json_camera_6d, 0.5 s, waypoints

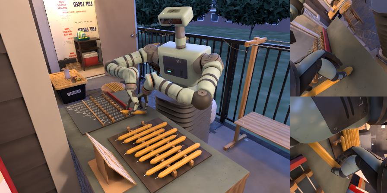R -88 80 1060, -44 86 26, 62 50 -60, 15, tips 12 26 104, 17 53 105, 4 53 105. L -11 66 1150, 10 96 27, 75 11 -65, 20, tips 13 -23 104, 18 -55 105, 4 -55 105. Base. Camera 1468, -4 -90 -44
{"right": {"position": [-0.088, 0.080, 1.060], "rotation": [0.649, 0.104, 0.754, 0.621, 0.500, -0.603], "gripper": 0.015, "thumb": [0.012, 0.026, 0.104], "index": [0.017, 0.053, 0.105], "middle": [0.004, 0.053, 0.105]}, "left": {"position": [-0.011, 0.066, 1.150], "rotation": [0.655, -0.267, 0.707, 0.749, 0.111, -0.653], "gripper": 0.020, "thumb": [0.013, -0.023, 0.104], "index": [0.018, -0.055, 0.105], "middle": [0.004, -0.055, 0.105]}, "base": [0.000, 0.000, 0.000]}

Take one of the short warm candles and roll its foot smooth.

{"right": {"position": [-0.088, 0.080, 1.060], "rotation": [0.649, 0.104, 0.754, 0.621, 0.500, -0.604], "gripper": 0.000, "thumb": [0.015, 0.044, 0.098], "index": [0.017, 0.040, 0.100], "middle": [0.003, 0.047, 0.103]}, "left": {"position": [-0.010, 0.071, 1.151], "rotation": [0.662, -0.259, 0.704, 0.744, 0.110, -0.659], "gripper": 0.009, "thumb": [0.013, -0.028, 0.105], "index": [0.018, -0.049, 0.105], "middle": [0.004, -0.051, 0.105]}, "base": [0.000, 0.000, 0.000]}
